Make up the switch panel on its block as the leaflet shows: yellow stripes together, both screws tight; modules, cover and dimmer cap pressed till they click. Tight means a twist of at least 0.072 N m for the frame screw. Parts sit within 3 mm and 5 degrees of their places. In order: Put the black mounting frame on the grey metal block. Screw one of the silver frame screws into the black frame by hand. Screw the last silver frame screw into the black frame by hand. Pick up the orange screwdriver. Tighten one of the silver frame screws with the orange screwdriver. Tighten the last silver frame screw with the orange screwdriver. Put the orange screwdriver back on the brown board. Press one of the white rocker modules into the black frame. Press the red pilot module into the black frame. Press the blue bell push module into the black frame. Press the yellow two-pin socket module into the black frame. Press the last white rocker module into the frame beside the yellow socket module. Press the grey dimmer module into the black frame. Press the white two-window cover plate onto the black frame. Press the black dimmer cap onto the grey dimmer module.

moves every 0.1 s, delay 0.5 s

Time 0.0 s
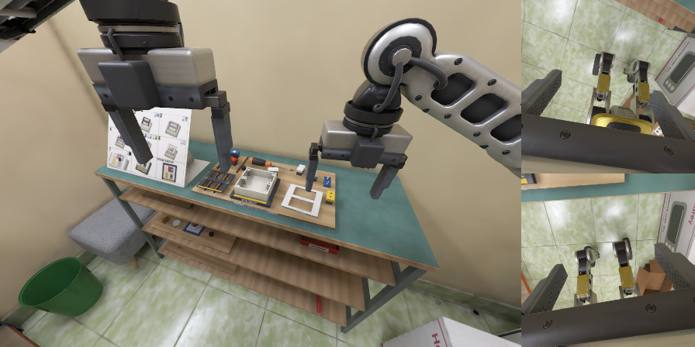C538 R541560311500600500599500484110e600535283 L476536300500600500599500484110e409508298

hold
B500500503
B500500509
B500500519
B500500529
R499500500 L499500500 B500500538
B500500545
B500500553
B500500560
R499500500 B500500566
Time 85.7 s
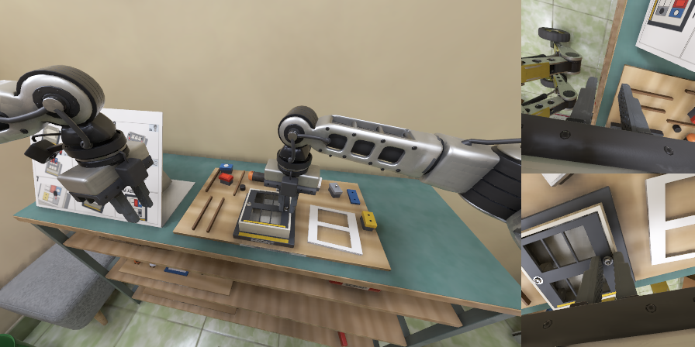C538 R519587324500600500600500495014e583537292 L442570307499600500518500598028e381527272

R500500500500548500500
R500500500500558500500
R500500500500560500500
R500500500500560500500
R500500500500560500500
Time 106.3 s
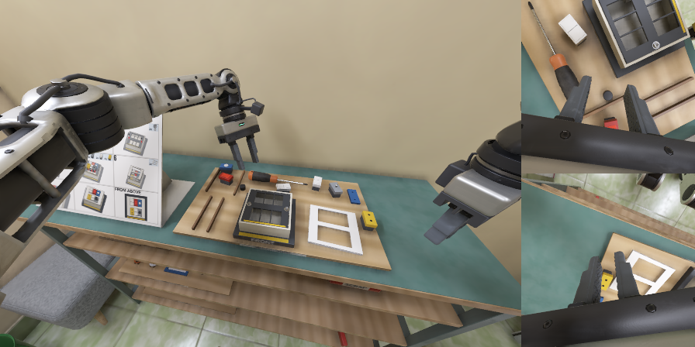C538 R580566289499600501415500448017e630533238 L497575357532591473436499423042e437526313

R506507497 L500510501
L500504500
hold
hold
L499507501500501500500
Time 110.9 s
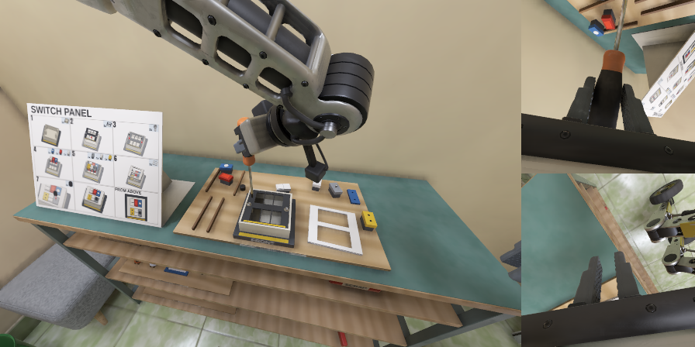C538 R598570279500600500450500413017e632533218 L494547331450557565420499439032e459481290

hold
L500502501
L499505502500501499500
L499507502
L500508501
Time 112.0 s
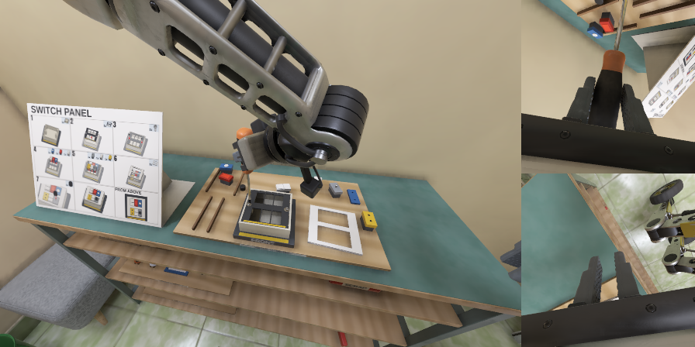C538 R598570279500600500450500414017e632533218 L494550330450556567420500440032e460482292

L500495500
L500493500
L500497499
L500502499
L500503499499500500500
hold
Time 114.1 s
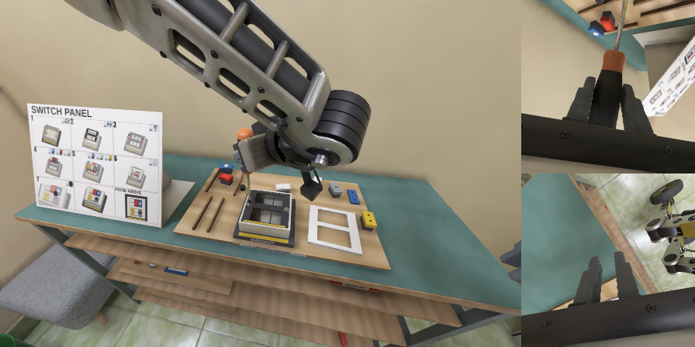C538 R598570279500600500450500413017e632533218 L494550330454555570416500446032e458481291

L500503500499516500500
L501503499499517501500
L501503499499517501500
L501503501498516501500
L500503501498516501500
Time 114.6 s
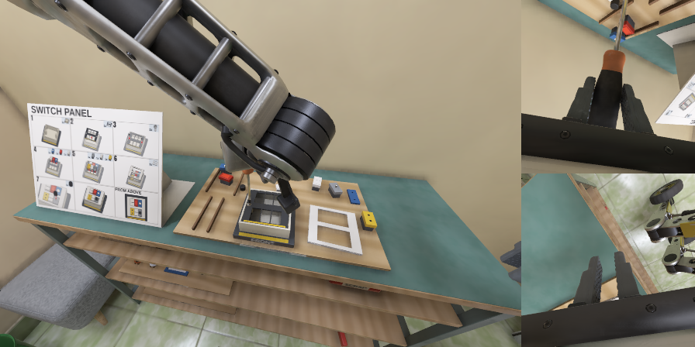C538 R598570279500600500450500414017e632533218 L494550330477555580404500473032e447479290

L500503499499516501500
L500503499499516501500
L500502500499516500500
L501502499499516500500
L501502499499516500500
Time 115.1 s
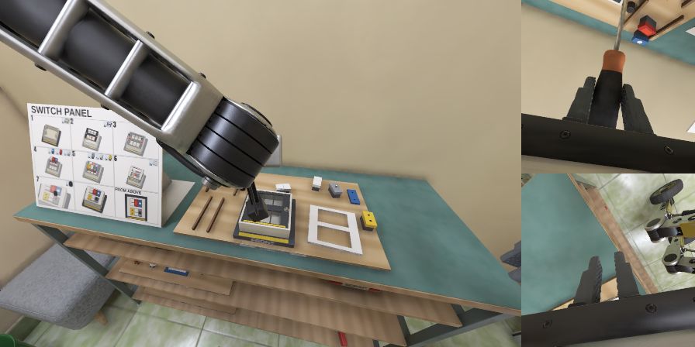C538 R598570279499600500450500414017e632533218 L495550331502555584400500503032e433481290

L501503499499516500500
L501503499499516500500
L502504499499516501500
L501504499499513501500
hold
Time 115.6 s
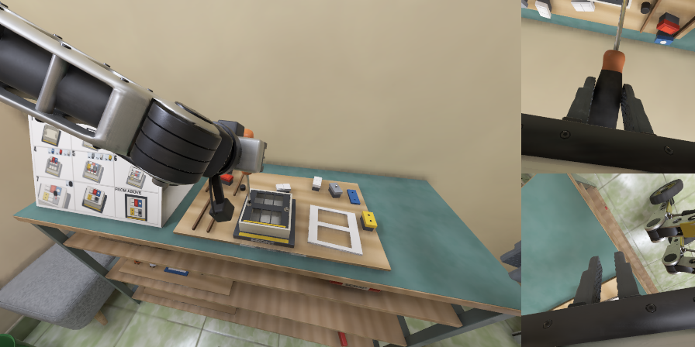C538 R598570279499600500450500414017e632533218 L495550330526555579405499532032e417486288

hold
hold
L499500500499493500500
L499499500499488500500
L499494500499491500500
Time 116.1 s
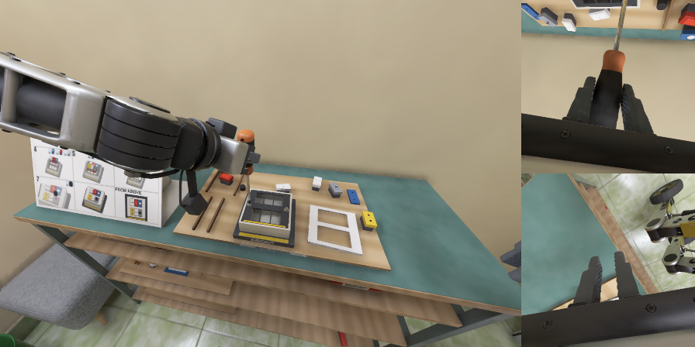C538 R598570279500600500450500413017e632533218 L496550330544554571416499554032e405493285

L500489501499495500500
L499490501500493500500
L499497501500487500500e523485503
L499500502500480500500
L499500502500474500500
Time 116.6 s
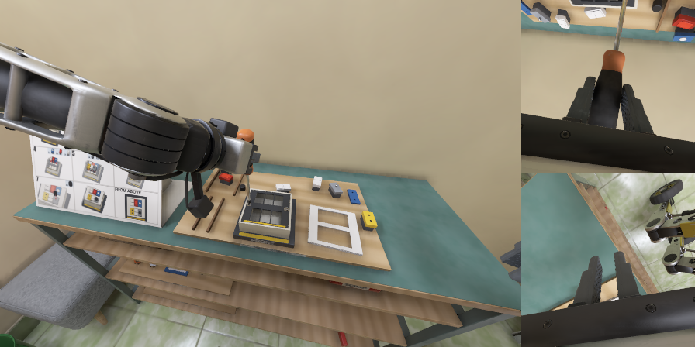C538 R598570279500600500450500414017e632533218 L496550330536555575410499544032e409490286

L498501501500469500500e558483507
L498501499501466500500
L498501499501466500500
L498501499500468500500
L498501499500472500500e538502502
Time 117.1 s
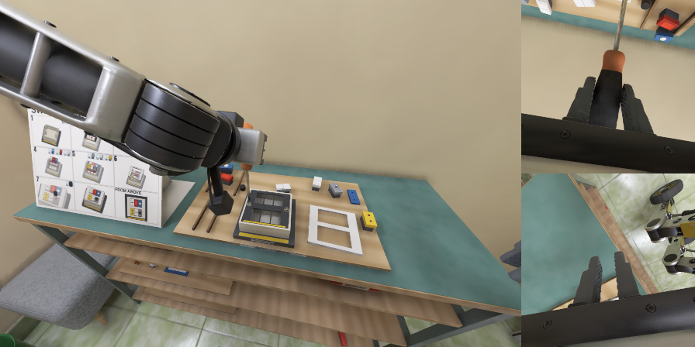C538 R598570279500600500450500413017e632533218 L495548331513556582401499516032e425483289

L499501499500477500500
L499501500500483500500
L499501501500489500500
L500500499501494500500
hold
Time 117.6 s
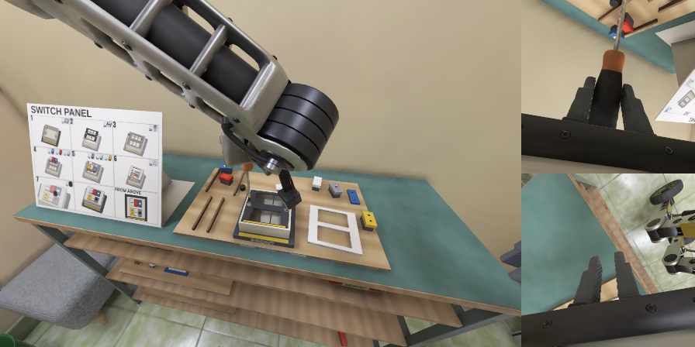C538 R598570279500600500450500413017e632533218 L494548330464555575410500456032e452480291

hold
hold
L498501501499501500500
L497502501498501500500
L497505501
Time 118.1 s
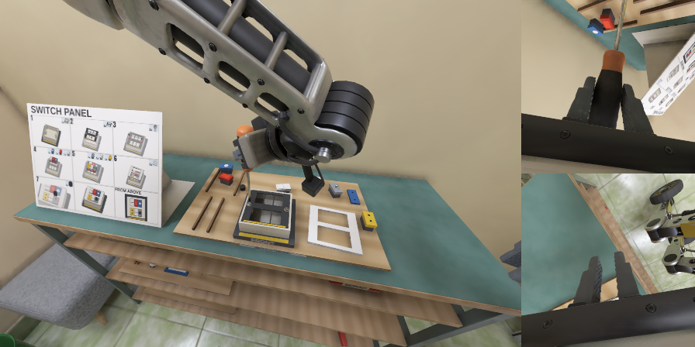C538 R598570279500600500450500413017e632533218 L494548330450555567420500440032e459482292

L499508500
hold
hold
hold
L500502500
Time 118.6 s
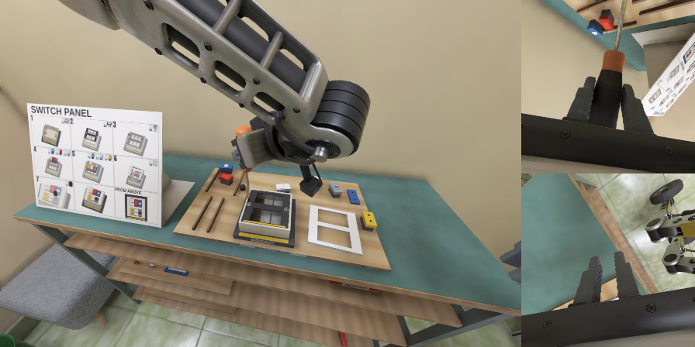C538 R598570279500600500450500413017e632533218 L493549330450556566419499441032e458482292

L501501500
L502501500499500500500
L503501500
hold
L501501499
L500502499
L500503500
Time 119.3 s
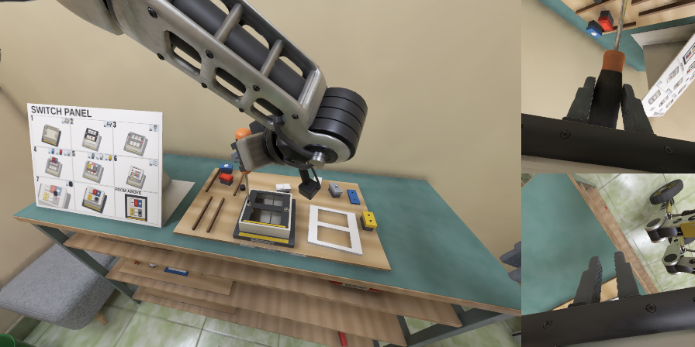C538 R598570279500600500450500414017e632533218 L493550330450555567420499441032e459483292

hold
hold
L499503501499504499500
L499503501499510499500
L501503500500514500500
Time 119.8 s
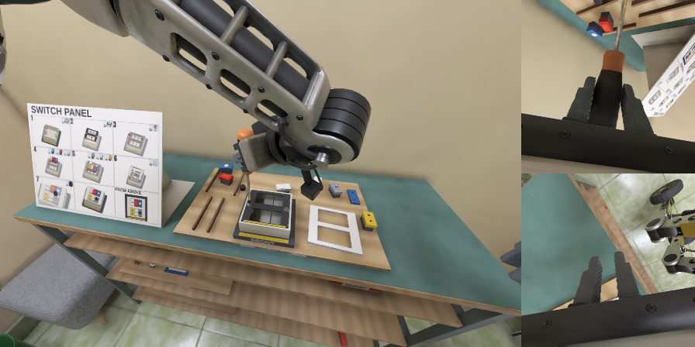C538 R598570279500600500450500414017e632533218 L494551330450555567420499441032e459483293

L501503500500516500500
L501502501499516500500
L501502502498516500500
L501502501499516500500
L501502500500516500500
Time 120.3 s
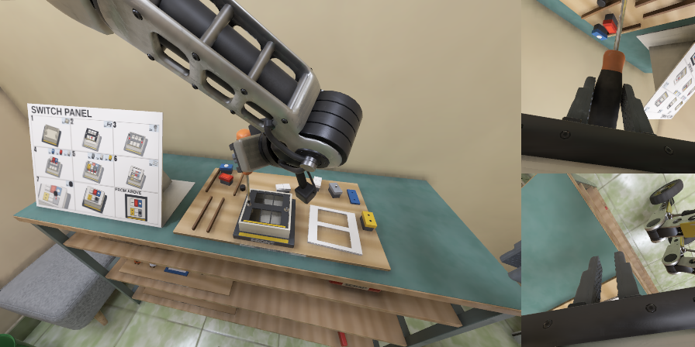C538 R598570279500600500450500413017e632533218 L494551330459555572413499451032e455482292

L501502501499516500500
L501503501499517500500
L501503501499517500500
L501503499500517500500
L501503500499518500500
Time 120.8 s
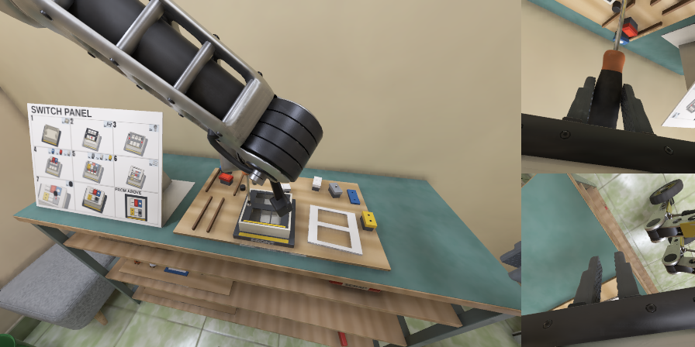C538 R598570279500600500450500414017e632533218 L494551330482555581402499479032e444481292

L500503500499518500500
L502503500499518501500
L502503500499517501500
L501503500499518501500
L500503499499518500500
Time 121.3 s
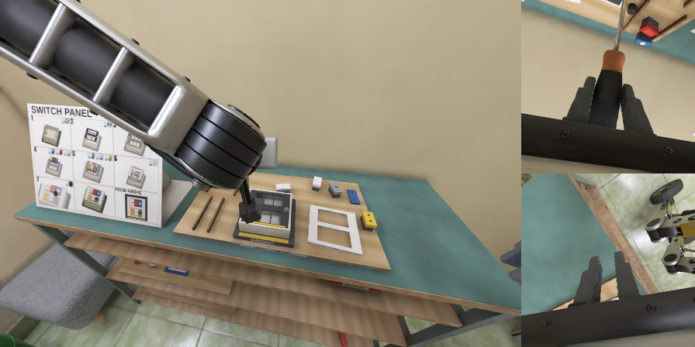C538 R598570279499600500450500413017e632533218 L495551331507555583400500508032e430483291

L500503498500518500500
L501503498500518501500
L502503500499515502500
hold
hold
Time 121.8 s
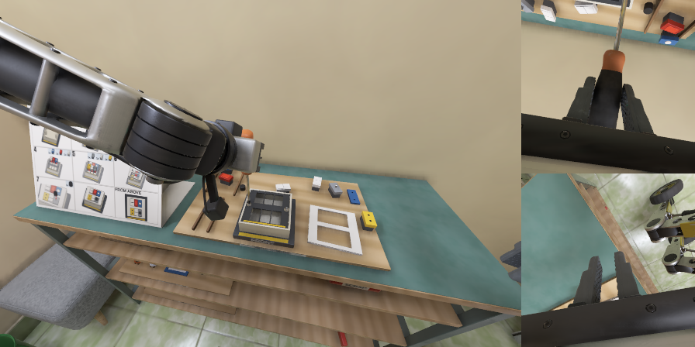C538 R598570279499600500450500413017e632533218 L495551331531555577407500537032e413490288

L500503499500502501500
hold
L500503499
L499500500500498500500
L500500499500492501500
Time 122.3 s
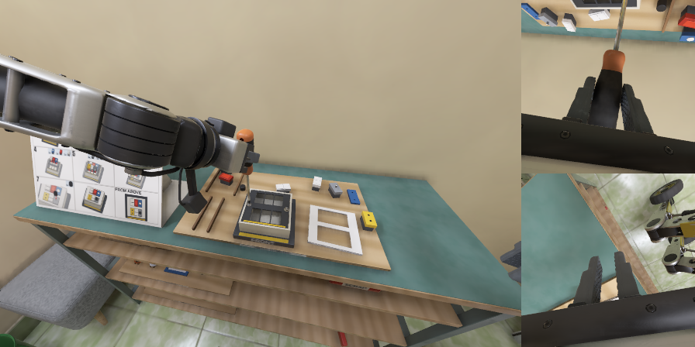C538 R598570279500600500450500414017e632533218 L496551331544555571415500552032e405494286

L499496500499490501500
L499490501
L502489499500495500500
L508493499500491500500e528482503
L517497498500484501500
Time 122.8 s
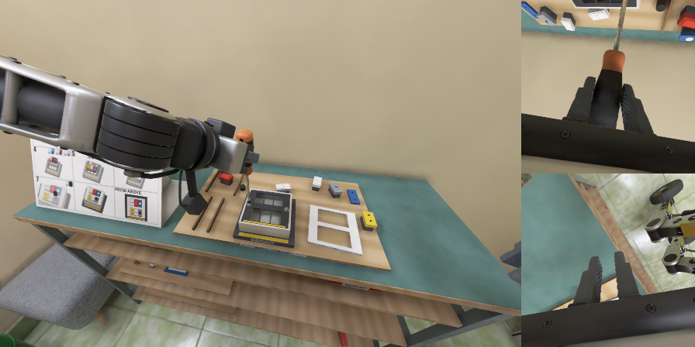C538 R598570279500600500450500413017e632533218 L496551330540555573412500548032e407493287

L520498497500476501500
L520498496500471500500
L520498496500468500500e579488502
L521498495500467501500e577495497
L522499494500467501500e571504496
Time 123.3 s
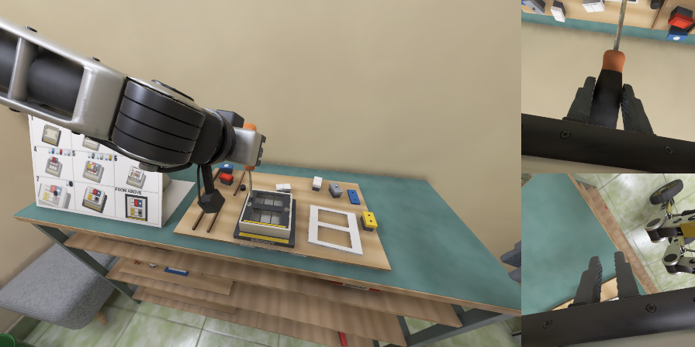C538 R598570279500600500450500413017e632533218 L499547330525556579405499531032e420485288

L521500494500470501500
L518500494501474500500
L515502495501481500500
L511505498500488500500
L507505500500493500500
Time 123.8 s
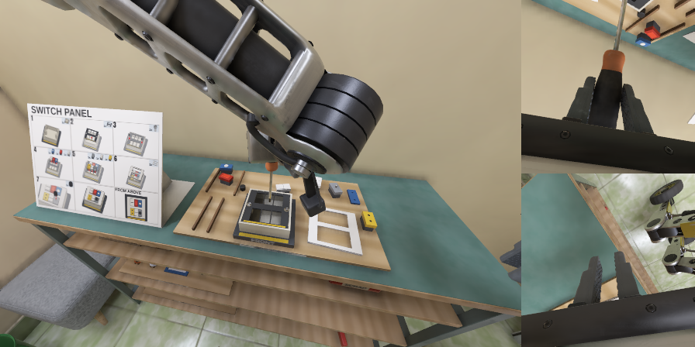C538 R598570279500600500450500413017e632533218 L510546327476557579404498472032e460480290

hold
hold
hold
L500502501
L500503502
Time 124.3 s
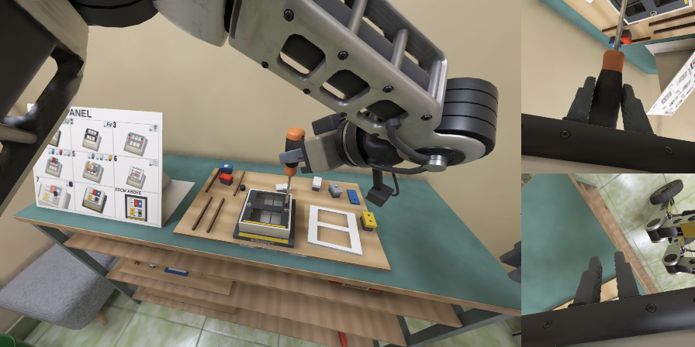C538 R598570279500600500450500413017e632533218 L518548325451556567418497442032e479487288

L500504502
L500504501
L500505500
L500505499
hold
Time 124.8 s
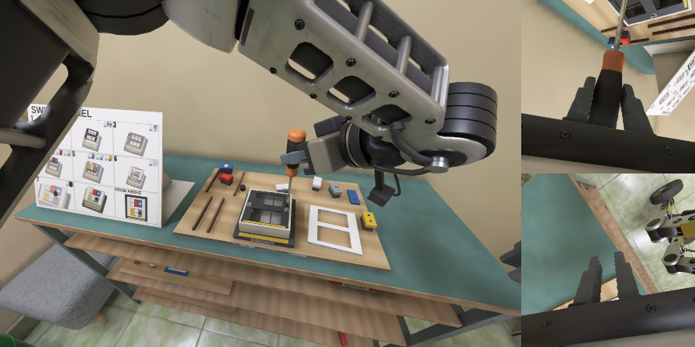C538 R598570279500600500450500413017e632533218 L518549326451556567418498442032e479487289

hold
hold
L499502500499501500500
L499502501499506500500
L500502501499512500500
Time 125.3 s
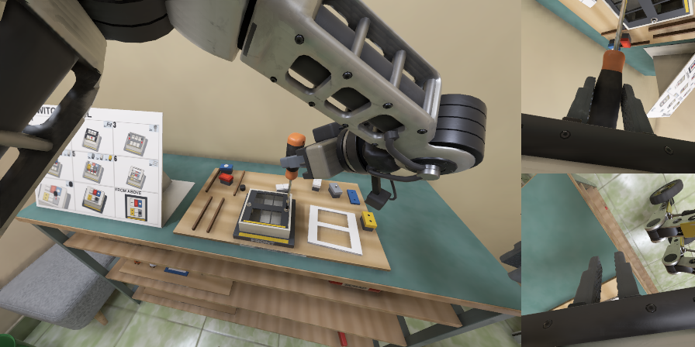C538 R598570279500600500450500414017e632533218 L518551326451556567418498442032e480488289

L501503501499516501500
L501503501499517501500
L500503501499516500500
L500502500499516500500
L501502500499516501500
L501503500499516501500
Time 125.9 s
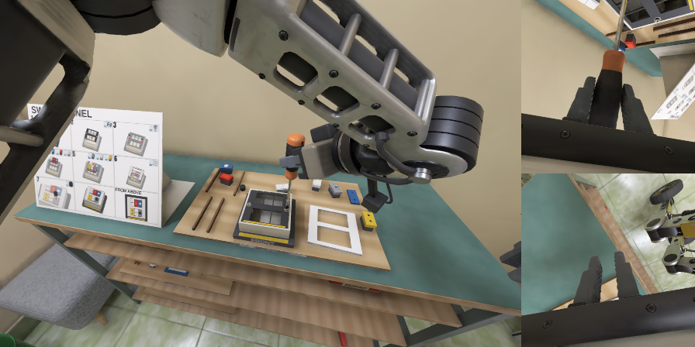C538 R598570279500600500450500413017e632533218 L518551326460556573412499453032e475486290

L501503500499516501500
L501503500499517501500
L501503499499517501500
L501503501498517501500
L501503501498517501500
